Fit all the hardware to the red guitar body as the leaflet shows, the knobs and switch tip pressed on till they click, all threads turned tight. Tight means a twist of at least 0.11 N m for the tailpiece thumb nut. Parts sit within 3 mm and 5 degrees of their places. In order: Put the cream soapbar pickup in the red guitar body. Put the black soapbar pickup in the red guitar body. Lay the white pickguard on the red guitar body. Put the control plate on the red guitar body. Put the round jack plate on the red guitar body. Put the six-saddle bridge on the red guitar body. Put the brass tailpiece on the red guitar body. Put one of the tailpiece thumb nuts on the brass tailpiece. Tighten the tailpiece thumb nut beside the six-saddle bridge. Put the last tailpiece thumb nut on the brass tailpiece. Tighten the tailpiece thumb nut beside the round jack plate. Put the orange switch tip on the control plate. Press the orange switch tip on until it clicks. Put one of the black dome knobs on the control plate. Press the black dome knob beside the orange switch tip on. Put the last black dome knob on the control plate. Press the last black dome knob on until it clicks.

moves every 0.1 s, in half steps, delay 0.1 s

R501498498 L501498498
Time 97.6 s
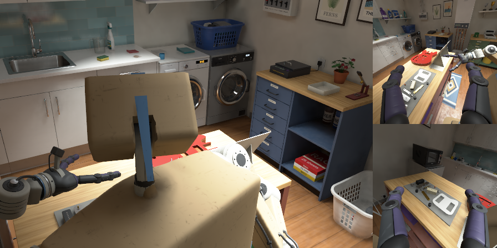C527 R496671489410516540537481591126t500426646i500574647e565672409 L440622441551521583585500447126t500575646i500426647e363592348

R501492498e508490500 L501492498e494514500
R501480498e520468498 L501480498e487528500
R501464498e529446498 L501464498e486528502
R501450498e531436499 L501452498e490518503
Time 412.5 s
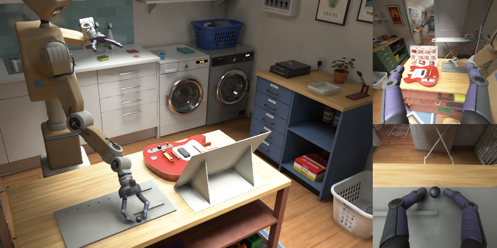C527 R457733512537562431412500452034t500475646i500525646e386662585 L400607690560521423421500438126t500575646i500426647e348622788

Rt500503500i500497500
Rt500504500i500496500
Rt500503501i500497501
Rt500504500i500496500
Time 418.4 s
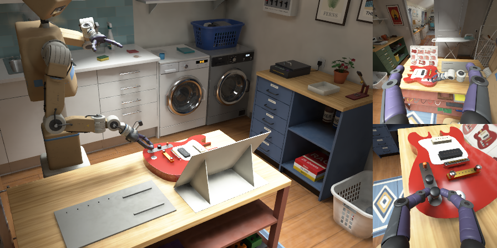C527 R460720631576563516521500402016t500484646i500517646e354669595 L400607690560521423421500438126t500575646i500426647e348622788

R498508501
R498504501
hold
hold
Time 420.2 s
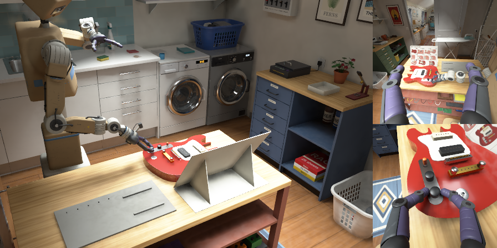C527 R460723631576563516521500402025t500479646i500521647e354669596 L400607691560521423421500438126t500575646i500426647e348622788

hold
Rt500499500i500501500
Rt500499500
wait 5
R495476497
R493460498
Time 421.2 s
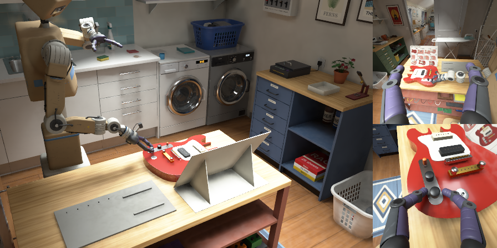C527 R459722631576563516521500402029t500477646i500523647e354669596 L400607690560521423421500438126t500575646i500426647e348622788

R493470498
hold
R498496501502500499500
hold
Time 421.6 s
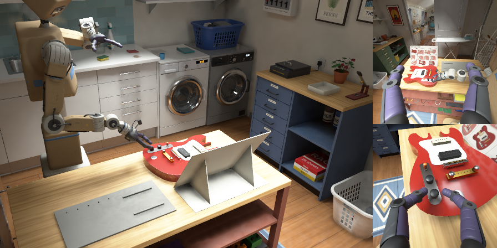C527 R459718631576563516521500402029t500477646i500523647e352669595 L400607690560521423421500438126t500575646i500426647e348622788

hold
Rt500504500i500495500
hold
Rt500504500i500495500
Rt500504500i500494500
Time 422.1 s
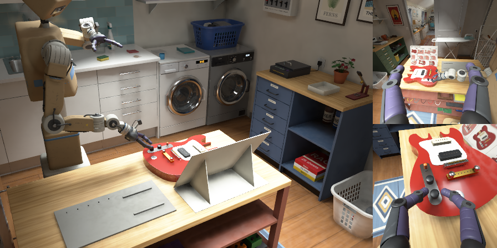C527 R459718631576563516521500402023t500480646i500520647e352669595 L400607690560521423421500438126t500575646i500426647e348622788

Rt500504500i500494500
Rt500504500i500494500
Rt500504500i500494499
Rt500504500i500494500
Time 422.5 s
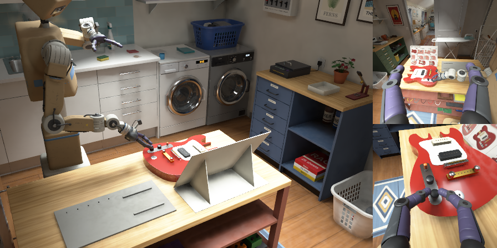C527 R459718631576563516521500402011t500485646i500513647e352669595 L400607690560521423421500438126t500575646i500426647e348622788

Rt500504500i500495500
Rt500504500i500495500
Rt500504500i500495500
Rt500504500
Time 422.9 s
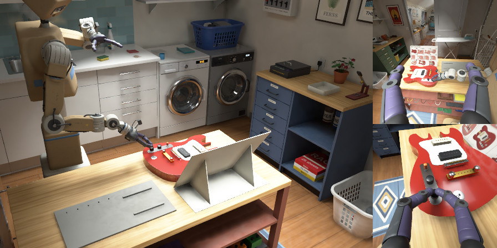C527 R459718631576563516521500402001t500490646i500507647e352669595 L400607690560521423421500438126t500575646i500426647e348622788

Rt500505500i500498500
Rt500504498i500493496
Rt500507497i500488495
Rt500504498i500493497
R499498498
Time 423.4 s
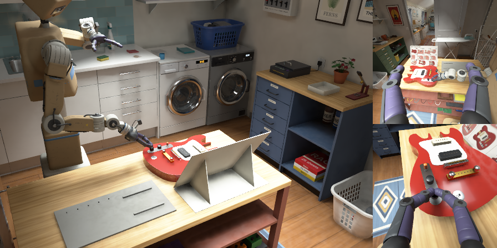C527 R459718631576563516521500402000t500493646i500505647e352669595 L400607690560521423421500438126t500575646i500426647e348622788

R499500498
R498502501t500503498
R498504501i500495497
R498504501
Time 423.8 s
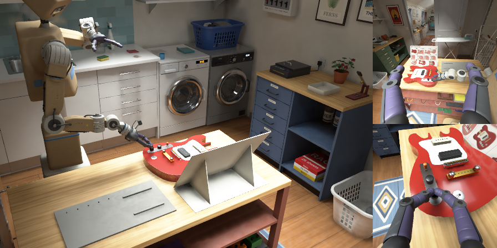C527 R459718631576563516521500402000t500492646i500505647e353669595 L400607690560521423421500438126t500575646i500426647e348622788

R498502499i500495498
Rt500503499
hold
Ri500496498
hold
R496506499
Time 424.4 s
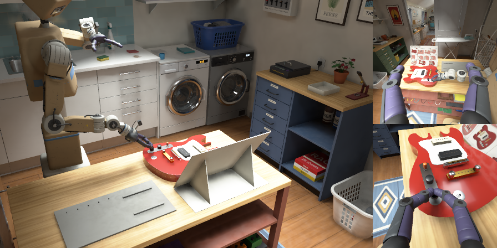C527 R459719631577562516521500402000t500492646i500505646e353669595 L400607691560521423421500438126t500575646i500426647e348622788

R496510499
R496514499t500503499
R496518499t500502499
R494518500t500513493i500481490
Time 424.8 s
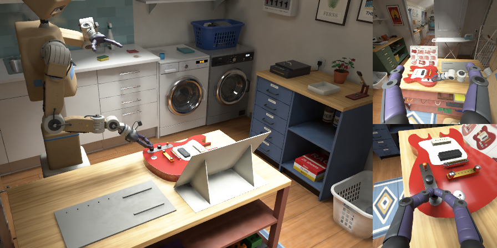C527 R459719631577561516521500402000t500492646i500505646e353669595 L400607691560521423421500438126t500575646i500426647e348622788

R494514500t500524485i500467477
R494506500t500530480i500460468
R496498499t500529481i500460469
Rt500528482
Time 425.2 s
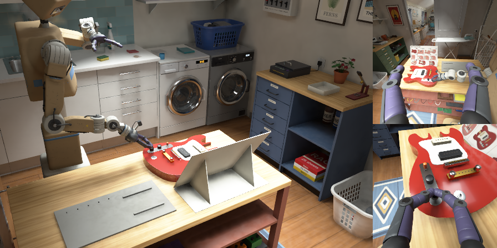C527 R459719631577562516521500402000t500494644i500503645e353669595 L400607691560521423421500438126t500575646i500426647e348622788

R495496497
Rt500529482
hold
Rt500528482i500461470
